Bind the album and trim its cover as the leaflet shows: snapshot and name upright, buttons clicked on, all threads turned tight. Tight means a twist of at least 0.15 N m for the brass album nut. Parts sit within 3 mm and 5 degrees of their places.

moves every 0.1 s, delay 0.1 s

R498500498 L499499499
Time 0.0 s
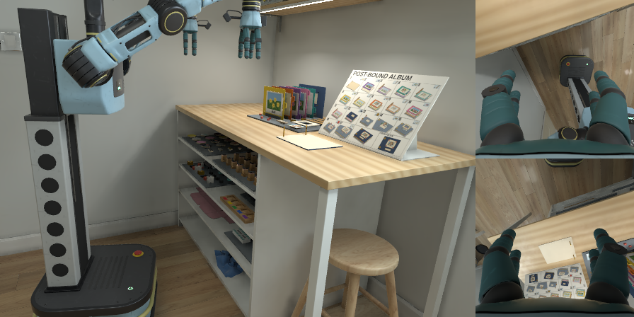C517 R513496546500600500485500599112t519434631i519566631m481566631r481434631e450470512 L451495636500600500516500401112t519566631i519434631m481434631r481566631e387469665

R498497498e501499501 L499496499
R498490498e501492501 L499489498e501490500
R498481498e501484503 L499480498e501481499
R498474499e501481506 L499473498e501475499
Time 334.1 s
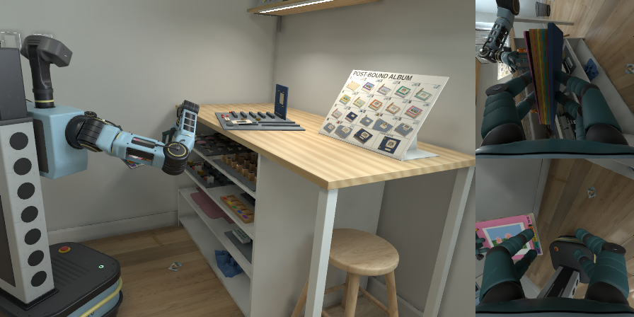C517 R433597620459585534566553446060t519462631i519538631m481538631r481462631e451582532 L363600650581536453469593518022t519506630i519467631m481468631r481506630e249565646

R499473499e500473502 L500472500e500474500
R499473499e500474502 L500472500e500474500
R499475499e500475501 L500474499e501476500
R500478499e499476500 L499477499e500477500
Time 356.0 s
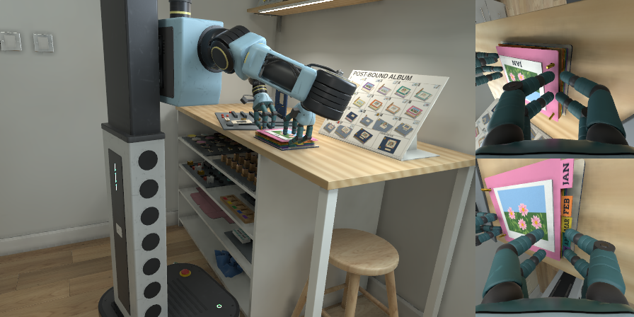C517 R554562534477585547537552423030t519477631i519523631m481523631r481477631e553515433 L535562575523585452464553576012t519517630i519488629m481488629r481512629e458479623

hold
R499499500
hold
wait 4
R498499500
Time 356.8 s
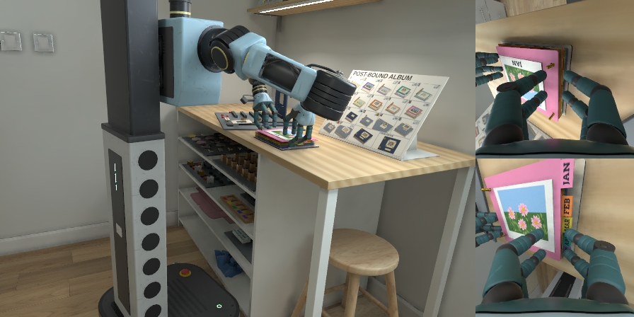C517 R553561534477585547537552423030t519477631i519523631m481523631r481477631e553515433 L535562575523585452464553576023t519520631i519480631m481480631r481520631e458479623

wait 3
L499502498
R498499501 L500504497
R498500502 L500506497
R498500503 L500507498
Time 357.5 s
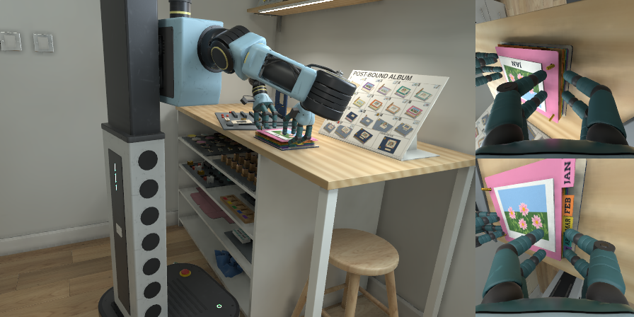C517 R553561534477585547537552423030t519477631i519523631m481523631r481477631e553516433 L536563575523585452464553576023t519520631i519480631m481480631r481520631e459479622

R498500503 L499507499
R498499503 L499506500
R497499502
R497499502
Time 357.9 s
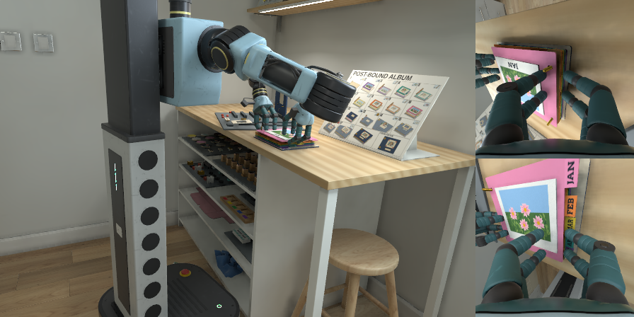C517 R553561535477585547537552423030t519477631i519523631m481523631r481477631e553516434 L536565575523584452464553576024t519520631i519480631m481480631r481520631e460480622

R497500502
R498500503 L499501499
R498500503 Lm500501500
R498499503
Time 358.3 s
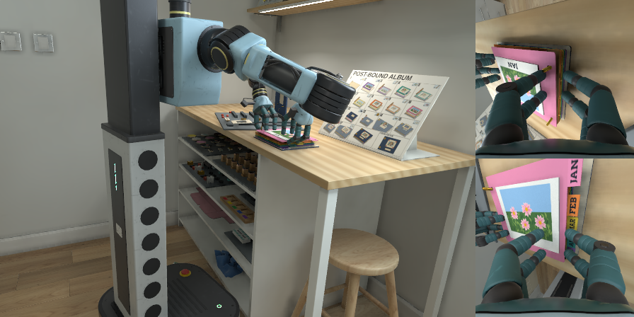C517 R552562536477585547537552423030t519477631i519523631m481524631r481477631e553517435 L536565575523584452464554576024t519520631i519480631m481479631r481520631e460481622

R498499503
R498499503
R498500503
Rm500497500
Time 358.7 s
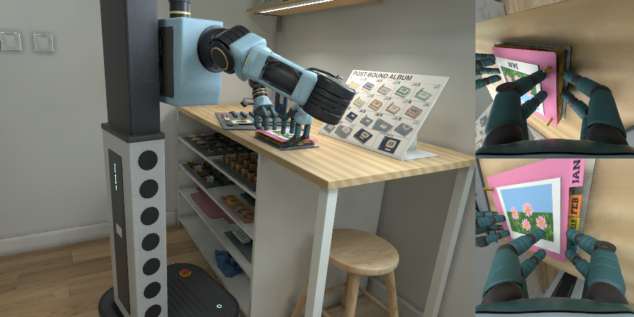C517 R552561536477586547537552423031t519477631i519524631m481525631r481477631e553518435 L536565574523584452464554576024t519520631i519480631m481480631r481520631e460481622

R498500502
Ri500498500
Ri500497500m500496500
Rm500495499
Ri500497499 Li500500501
R498500503i500496499m500494499
hold
R497500504m500494499 L498502501
R497500504
R496500504i500496499m500493499
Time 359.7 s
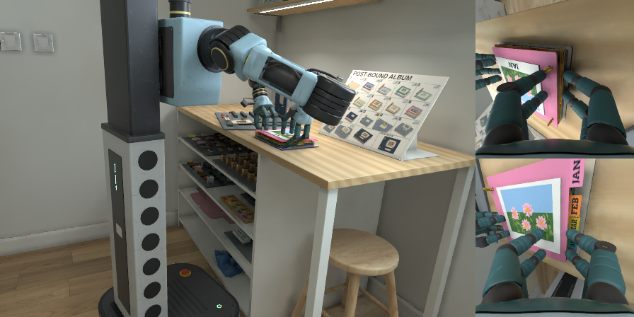C517 R552561537478586547537552423031t519477631i519524631m481525631r481477631e554518436 L536565575523584452464554576024t519520631i519480631m481481631r481520631e460481622

R496500504 Lm500499501
R496500505
Rm500492499 L498502500
Ri500495499
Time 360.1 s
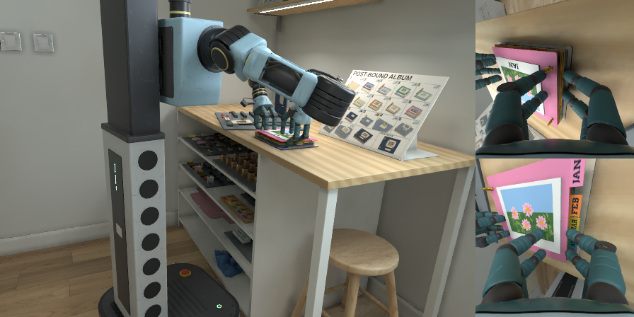C517 R552561537478586546537552423031t519477631i519524631m481525631r481477631e554519436 L536565575523584452464554576023t519520631i519480631m481481631r481520631e459481623

Lm500498501
Rm500491498 Lm500497501
hold
Ri500494500m500490498
Li500499500
Rm500490498 Lm500496501
R497500504i500494499
Rm500490498 L499502498
hold
R497500504i500493498m500489497 L500502497m500495501
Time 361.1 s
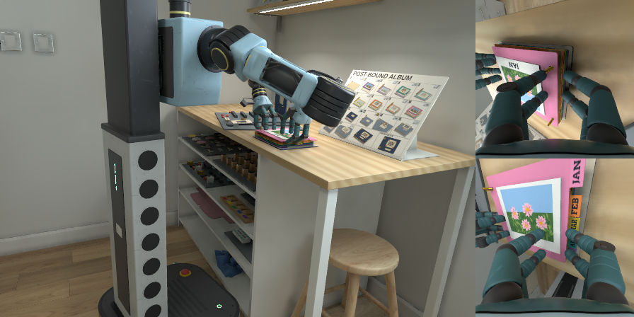C517 R552561538478586546537551422031t519477631i519524632m481524631r481477631e554519437 L535565575523584452464554576023t519520631i519481631m481482631r481520631e459481623

hold
R496500505 Li500498501
L500502497m500494502
R496499505501500500500 Li500497501m500493502
R496499505 L500503496
R496500506m500488497 Lt500499500m500492502
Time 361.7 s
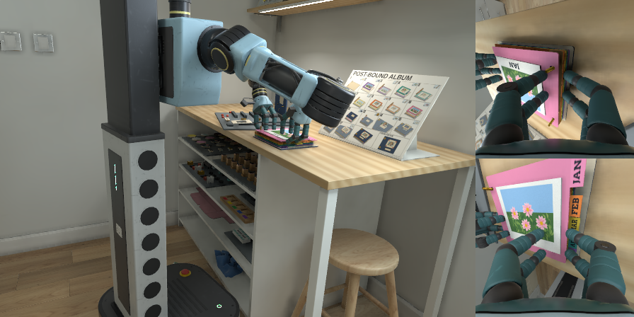C517 R552561538478586546537551422031t519477631i519524631m481524631r481477631e554519437 L536565575523584452464554576023t519521631i519482630m481482630r481521631e459481623

Ri500492498 Li500496502
Rm500487497 L500503496m500491503
Ri500491498m500486497 Li500495502m500490503
Ri500490498 Lm500489503r500498500
Rm500485497 Li500494502
Lt500498500m500488503
Ri500489498m500484497 Li500493502
R497500503 L500502497m500487503r500498499
R498500502m500483497
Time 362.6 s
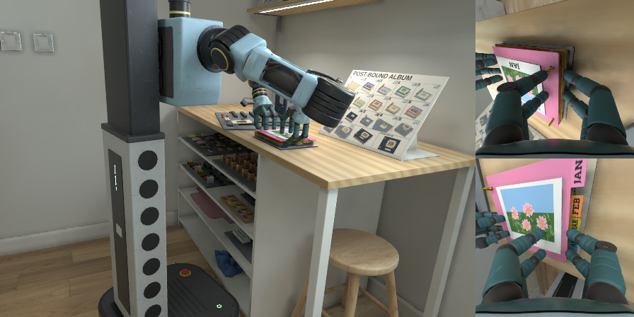C517 R552561538478586546537551422032t519477631i519525631m481525631r481477631e554519437 L536565575523584452464554576022t519520631i519482630m481482630r481521631e459481623

R498500501i500489498m500483496 L499501498i500493503m500486503r500498499
R499500500 Li500492503
R499500500 L499500499m500486503
R499499499 L499500499i500493502
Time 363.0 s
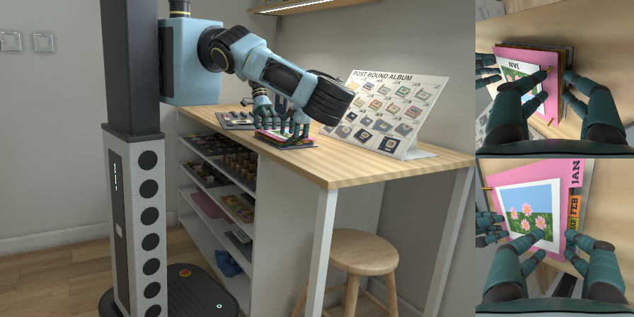C517 R552562537478586546537551422028t519477631i519521631m481522631r481477631e554519436 L535565575523584452464554576023t519519631i519480631m481481631r481519631e459480623

Ri500493498 L498498500497500499500t500501500r500501501
Rm500488496 L497497502495500497500t500501500m500487502
Ri500497499m500491497 L497495503492500496500
Ri500500499m500495499 L496495504490500495500m500491501
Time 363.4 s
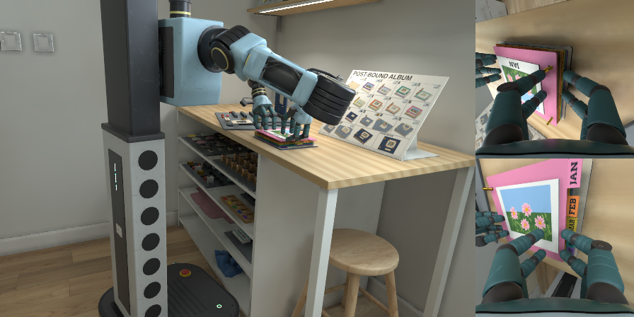C517 R552561537478586546537551423023t519477631i519516630m481515630r481477631e554518436 L535564576524583450464556575025t519520631i519478632m481478632r481520631e458481624

Ri500503501m500498499 L497495504490500495500i500502499m500506499
Ri500505501m500501500 L497496502492500495500i500505498m500510498
Ri500506502m500502500 L498497501494500497500m500509498
Ri500506502m500504501 L499498500497500498500
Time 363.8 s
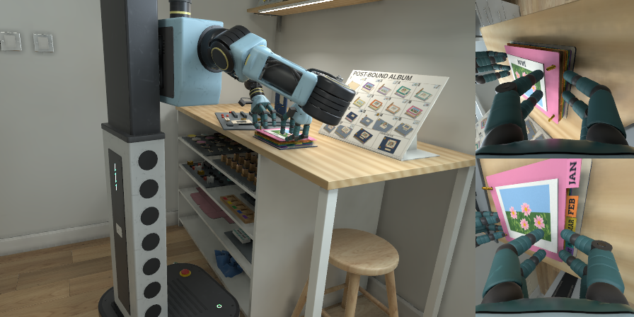C517 R552561537478586547537552423025t519477631i519518630m481514629r481477631e554518436 L535563577528576441467565568026t519520631i519478632m481476632r481520631e452487627

Ri500504501m500505501 L499499500
Rm500506501 Li500501500
Rm500507501 L499500500m500501500
Rm500507501
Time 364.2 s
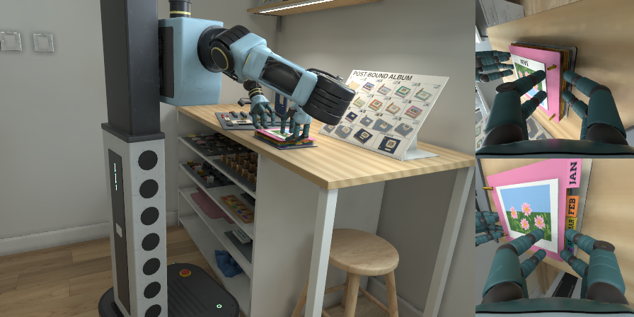C517 R552561537478585547537552423029t519477631i519522631m481517630r481477631e554518436 L535562577529574440468567567025t519520631i519479631m481479631r481520631e452488627

R499500500m500504501
hold
L499500499
hold
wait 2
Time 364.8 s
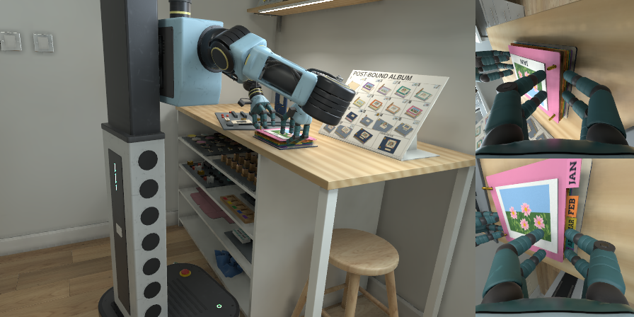C517 R552561537478585547537552423030t519477631i519523631m481524631r481477631e554518436 L535563577529574440468567567024t519520631i519480631m481480631r481520631e452488627

R498500501 L500500499
R498500502
R497500503 L500499498
R497500504 L500499497
R497498504499500499500 L501499496
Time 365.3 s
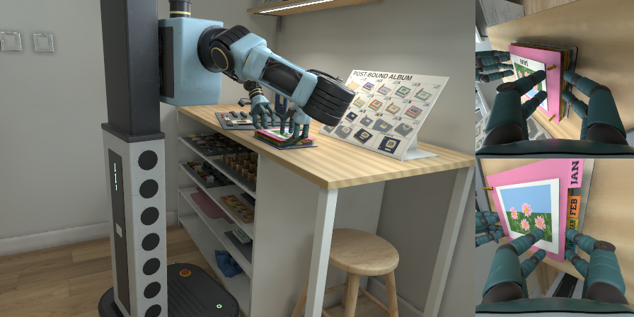C517 R552562538478586547537552423031t519477631i519524631m481524631r481477631e554519436 L535563576529574440468567567024t519520631i519480631m481480631r481521632e452488627

R497497504498500499500m500499500 L501500496
R497494504496500498500m500498500 L500500496r500499499
R497491503495500498500m500496500 Lr500498499
R497489503494500497500i500496499m500495499 L500500497t500498500
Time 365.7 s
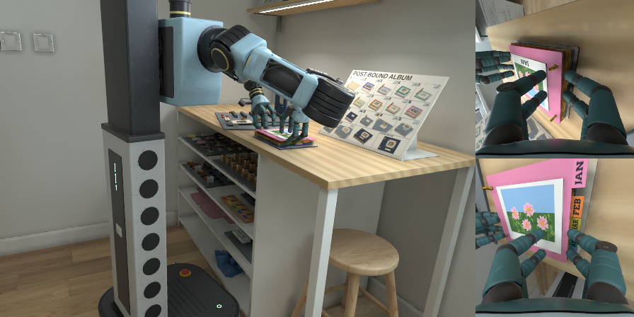C517 R551561539479587544538549421034t519477631i519527632m481527632r481477631e554520438 L535563576529575440468567567026t519522631i519480631m481480631r481522631e453488627

R497487503493500496500i500495499m500493499 Lt500497499r500497499
R497487503492500496500m500495499
R498487503492500496500i500499500m500497499
R498487503492500496500i500501500m500501500 Lr500498500
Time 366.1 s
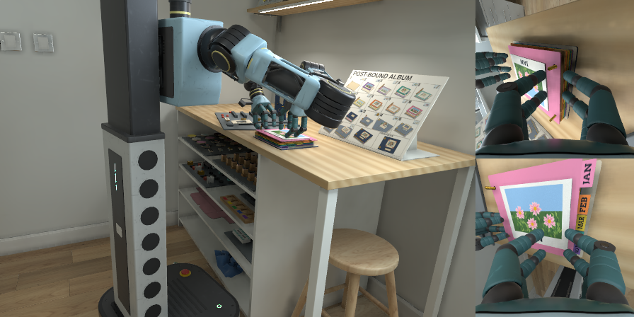C517 R551557540483592536540540417029t519477631i519522631m481521631r481477631e557521445 L535563575529574440468567567024t519520631i519480631m481480631r481520631e453488627

R498488503492500496500
R498489503493500496500 Lt500499500
R498490502494500497500
R498493501496500498500
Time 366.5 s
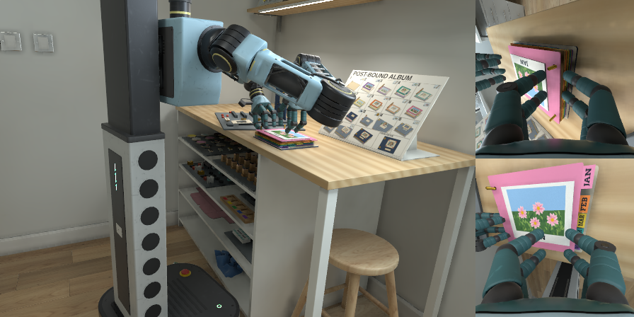C517 R550553541486595528541532414030t519477631i519523631m481523631r481477631e560522451 L535563575529574440468567567024t519520631i519480631m481480631r481520631e453488627

Lr500499500
hold
hold
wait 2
Lt500500501
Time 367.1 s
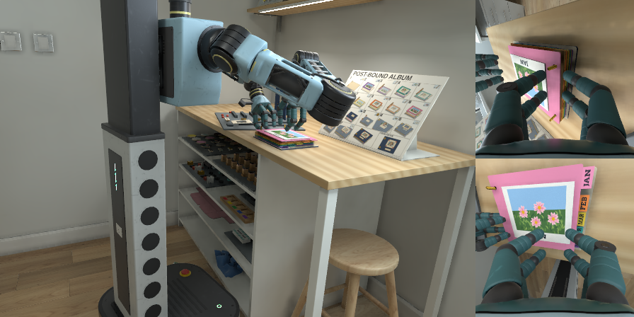C517 R550552541487596527541529414030t519477631i519523631m481523631r481477631e560522453 L535563575529574440468567567024t519520631i519480631m481480631r481520631e453488627

R499501499501500500500t500506500i500496500m500495500r500505500
R501504495504500502500 L499500499503500502500
R502508489507500504500t500506500i500496500m500495500r500505500 L499500499506500503500
R503512483510500505500t500504500i500496500m500495500r500505500 L499500499508500504500
R504514480512500506500i500496500 L498500499509500504500t500500499r500501500
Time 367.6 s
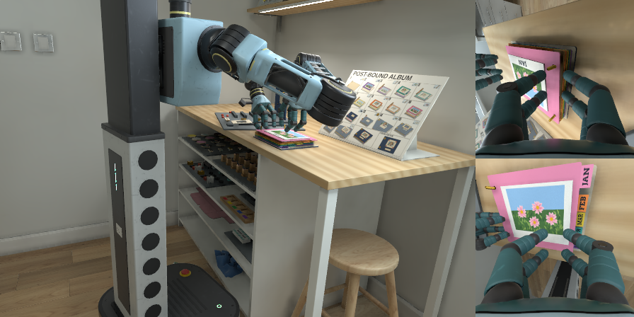C517 R551554539484593532540536416019t519484631i519519631m481517631r481483631e558521446 L535563576527578443466563570024t519520632i519480631m481480631r481519631e455485626

R505514480513500506500i500496500 L496500499507500503500r500501500
R504513482512500505500t500505498i500495498m500495498r500505498 L494499499
R502512487509500504500t500501500i500498500m500499500r500501500 L493499498502500501500
R501511493 L493499497
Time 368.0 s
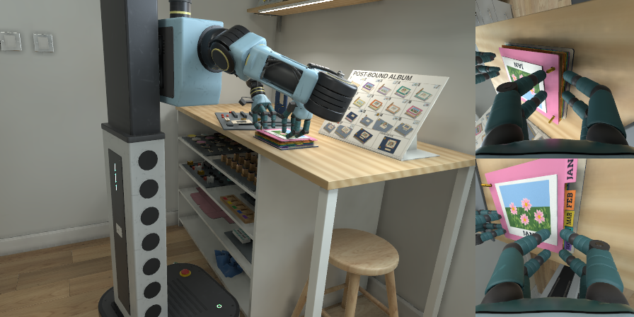C517 R552559533479587544538549421011t519487630i519514630m481513630r481487630e553515433 L534563575525582448465558574024t519520631i519480631m481480631r481520631e456481624

R499510498 L494500497499500500500
R499508500t500499500 L496500497
R498507502500500499500
R498507502499500499500
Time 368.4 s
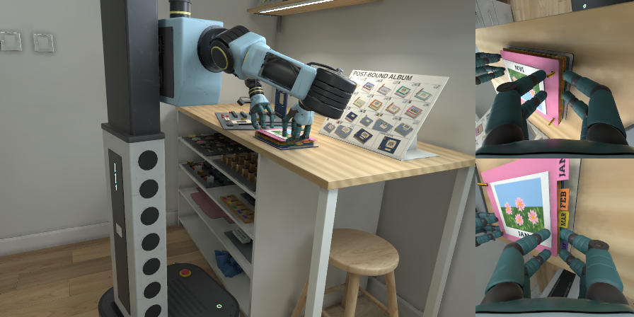C517 R552562533478586546537551422013t519486631i519515631m481514631r481486631e553514432 L533563574525581448465558573024t519520631i519480631m481480631r481520631e455481625

hold
hold
hold
hold
R498499501 L499499499
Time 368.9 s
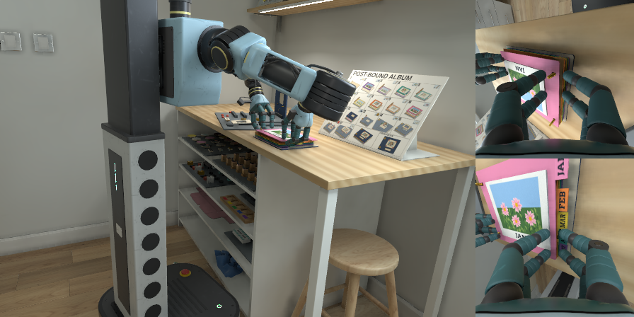C517 R552563533478587545537550422013t519486631i519515631m481514631r481486631e553516432 L533563574525581447465558573024t519520631i519480631m481480631r481520631e455481625

R497499502 L499500498
R497500503
R497500503 L500500498
R498500503 L500499498
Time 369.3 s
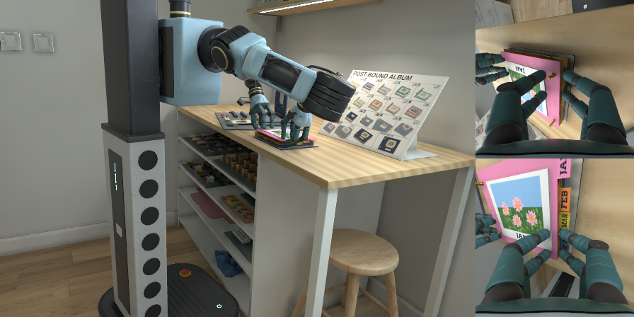C517 R551563534478587545537550422013t519486631i519514631m481514631r481486631e553516433 L533563574525581447465558573024t519520631i519480631m481480631r481520631e455481625

R498499503 L500499497
R497499503 L500499497
R497500503 L500500497r500499500
R497500504 L500500497
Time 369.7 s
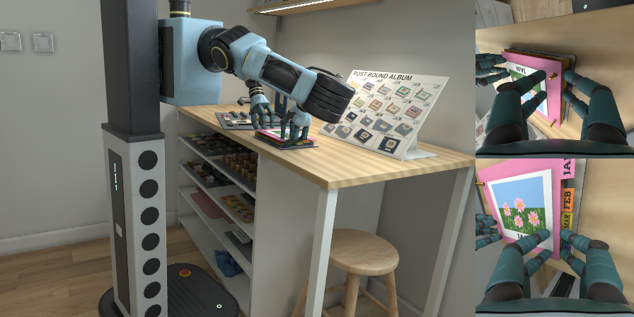C517 R551563535478587545537550422013t519486631i519515631m481516631r481486631e553517434 L533563573525581448465558573025t519521631i519480631m481480631r481522631e456481624

R497500504 L500500497t500499500r500498500
R496500505 L501500496r500497500
R496501505i500498500m500496499 L501500496499500499500i500502499m500502499r500497499
Ri500497500 Lt500495499i500507498m500507498r500492498
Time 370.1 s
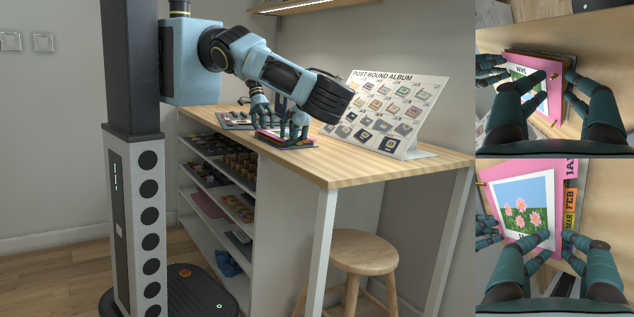C517 R551563535479587545537549422016t519486631i519518631m481519632r481486631e553518435 L533563573525582448465558574026t519523631i519480631m481480631r481523632e456481624

Ri500496500m500493498 Lt500493498i500509497m500509497r500489497
Ri500495500 Lm500507498
Ri500494500m500492498 Li500504499
Rm500491497
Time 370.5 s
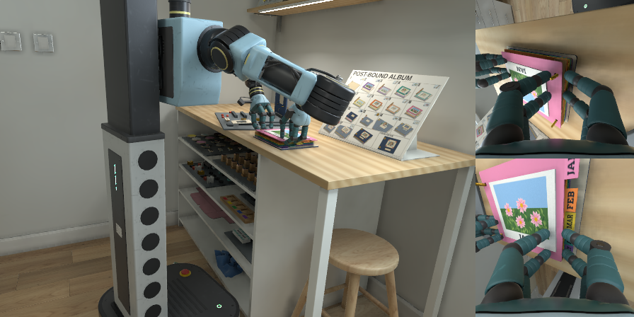C517 R551563536479587545537549421016t519486631i519518631m481519632r481486631e553518435 L533563573525581448465558573017t519521631i519488629m481488629r481522631e456481624

Ri500493500m500490497
R497501503t500495500i500497500m500494497r500495500 Lt500496499r500493498
R499501500i500498500m500495497 L499500500t500499500r500498500
R500501496 L497500503498500499500t500501500i500499500m500499500r500501500
R502500492502500501500t500499500 L496499505496500498500t500502500i500498500m500497500r500502500
R503499490503500502500i500500499 L495499507495500497500i500498500
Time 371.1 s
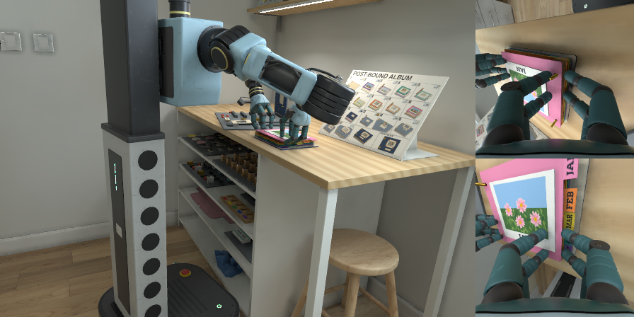C517 R551563535479587545537550422019t519481631i519516631m481517630r481481631e553517434 L533563573525581447465559573018t519522631i519487629m481488629r481522631e455482625

R503498492506500503500m500501500 L495497507491500495500t500501500r500501500
R502497494510500505500i500503500m500504502 L496496506486500493500t500499500
R500497495515499508500i500503500m500505502 L496496505482500492500r500499500
R500497496518500509500 L497497505480500490500i500502499
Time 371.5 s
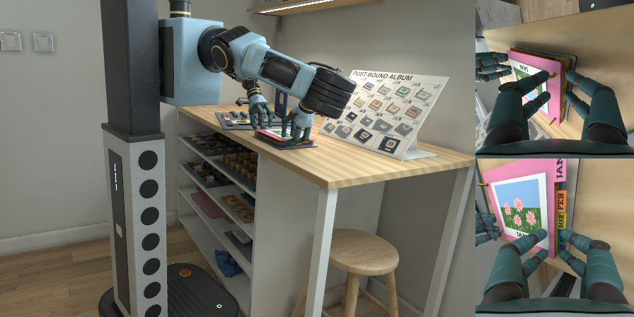C517 R552563533476583550536555425019t519481631i519517631m481516630r481481631e552513430 L532562575529575440468566568022t519523631i519485629m481486629r481524631e451486627

R501497497520500510500 L497498504479500490500
R502498498521500510500 L497499503480500490500
R501499498521500510500 L497500503482500491500i500496500m500496501
R502500499519501509500 L498500502485499492500i500493501m500494501
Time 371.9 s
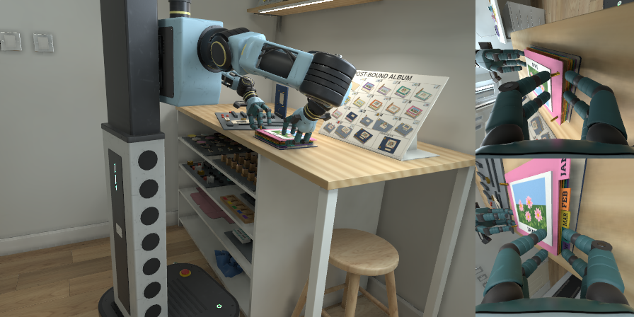C517 R552561532467568565530573438022t519481631i519519631m481519631r481481631e549506424 L532561576535557426475582552020t519522631i519486629m481485629r481523631e444498630

R501501499517501507500 L498500501490499494500t500501500i500493502m500493502
R501500499514501506500 Li500495502
R500500499510501504500 Lr500501500
hold
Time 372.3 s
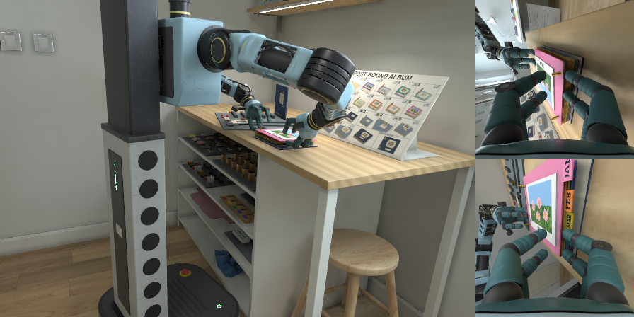C517 R552561532463550578521587455022t519481631i519519631m481519631r481481631e547506422 L531561576539544419481590540027t519523631i519479630m481479630r481523631e440505630

hold
R499500499 Lt500500501
hold
hold
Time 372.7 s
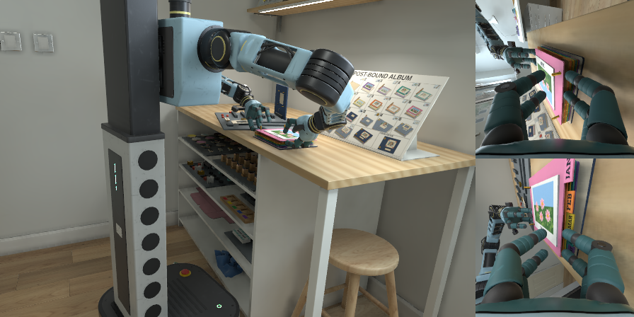C517 R552561532462547580520589458022t519481631i519519631m481519631r481481631e547506422 L531561576539544419481590540028t519523631i519478631m481478631r481523631e440505630

hold
R498499501 L500500498
R497499502 L501500497
R497499503 L501500496
R497500503 L501500496t500501500
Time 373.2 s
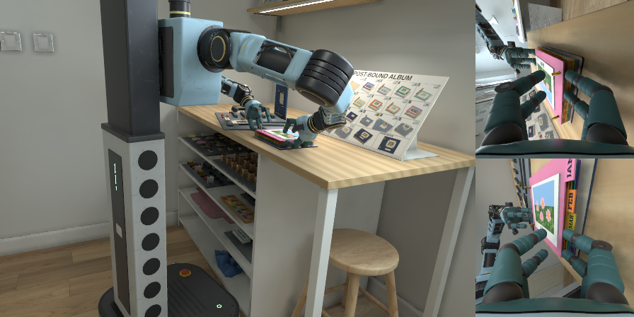C517 R552561533462547580520589458022t519481631i519519631m481519631r481481631e547507422 L531561576539544419481590540028t519522631i519478631m481478631r481523631e441506630

L501500496
R498500503 L501499495
R497499503 L502499495
R497499504 L502500494r500499500
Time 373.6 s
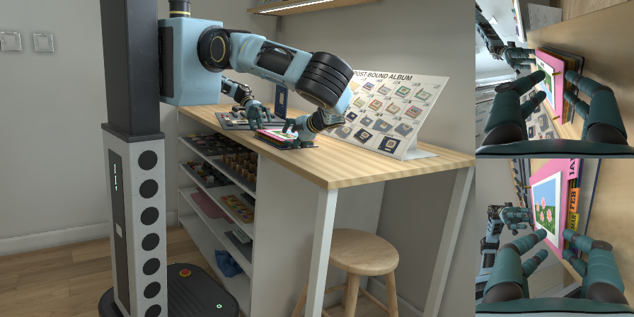C517 R552561533462547580520588458022t519481631i519519631m481520631r481481631e547507423 L532561575539544419481590540028t519523631i519478631m481478631r481524631e441505630

R496499504 L502500493
R496499505m500497499 L502500493
L502500493
R496500504m500495499 Lr500498500
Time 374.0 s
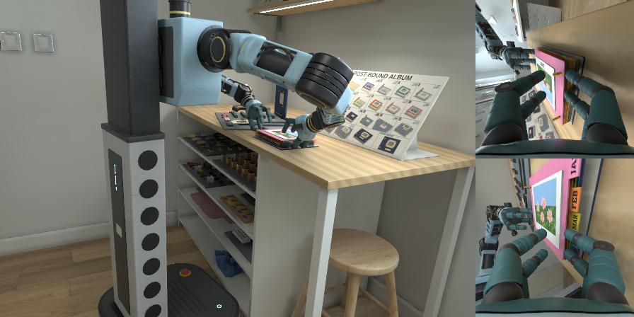C517 R552561534463547580520588457024t519481631i519522631m481522631r481481631e547508423 L532561575539545419481589541029t519524631i519478631m481478631r481524631e441505630

Ri500496500
R496500503501499501500i500496501m500494500 Lt500499500r500497500
Ri500496501m500493499
Ri500495501 Lt500498501
Rm500493499 Lt500500501
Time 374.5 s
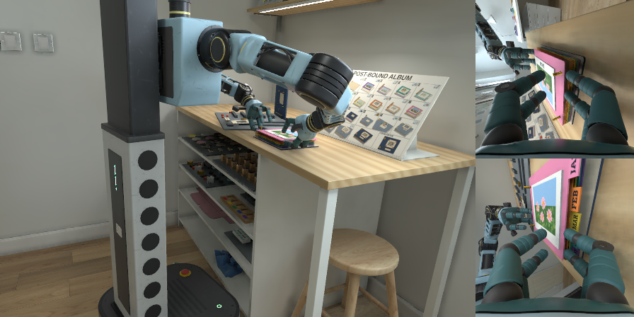C517 R552561534463548580521588457024t519481631i519521631m481521631r481481631e547508423 L532561575539545420480589541029t519524631i519478631m481478631r481524631e441505630

Rm500493499 Lt500497500i500505499m500505499r500493499
R497499502i500495500m500492499 L501501495t500493498i500510497m500510497r500488497
R498499500 L500501496t500494499i500508498m500508498r500490498
R499499498 L499500498t500496499m500504499r500493498
R500499497 L498499499t500503501i500494502m500494502r500502501
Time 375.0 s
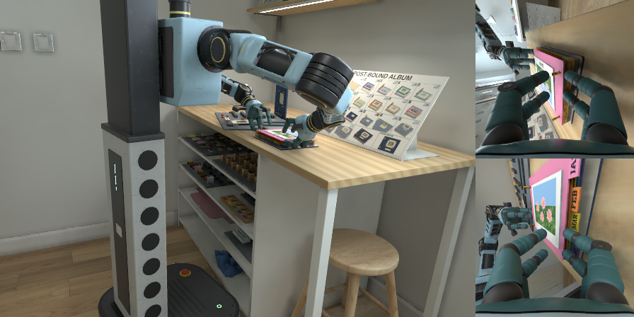C517 R552561534462548579521588457022t519481631i519519632m481519631r481481631e547507423 L532561575539545420480589541018t519520630i519486629m481486629r481520630e441505630

R500498495i500496499 L497499501
R501498495 L497499502
Ri500498499m500497498
R500499498i500501500m500499499 L498500502i500497500m500497500
